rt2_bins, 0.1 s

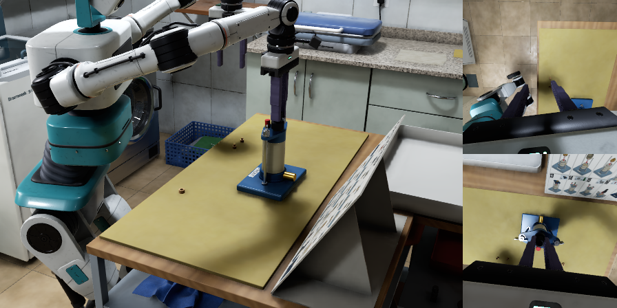R 564 -100 210, 0 0 -100, -41 -91 0, 21. L 419 230 250, 0 0 -100, 97 -22 0, 60. Base. Camera 535 -1424 713, -6 90 -42, 100 7 1

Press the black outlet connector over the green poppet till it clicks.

0 128 128 126 128 128 128 254 128 128 128 128 128 128 136 128 128 128
